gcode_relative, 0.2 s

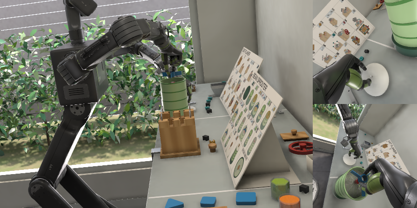R 411 16 247, -1 0 -100, 50 87 0, 13, tips 15 26 124, 15 66 126, 7 44 66, -10 41 59, -21 40 53. L 450 219 57, -1 0 -100, -94 34 1, 17, tips 15 -25 125, 15 -69 126, 7 -43 74, -10 -41 66, -21 -39 59. Base. Camera 488 -1761 583, -9 96 -26, 99 6 -13

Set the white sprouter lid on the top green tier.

T1 G91 G1 X0.0 Y0.0 Z0.0 A0.0 B0.0 C0.0 S0.0
T2 G91 G1 X0.0 Y0.0 Z0.0 A0.0 B0.0 C0.0 S18.8
T2 M100 (thumb) -0.6 2.0 -0.1
T2 M100 (index) -0.9 -2.4 0.0
